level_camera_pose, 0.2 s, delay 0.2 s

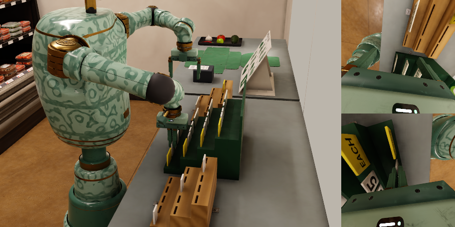R -3 713 1373, 0 100 0, -98 0 20, 4. L 54 556 1719, 1 100 1, 98 0 -22, 110. Base. Camera 778, -1 39 92, 100 1 0
R499678593500600500402500520004 L514639680501600501598500478110 B500500500

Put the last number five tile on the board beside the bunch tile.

R500680593500600500402500520000
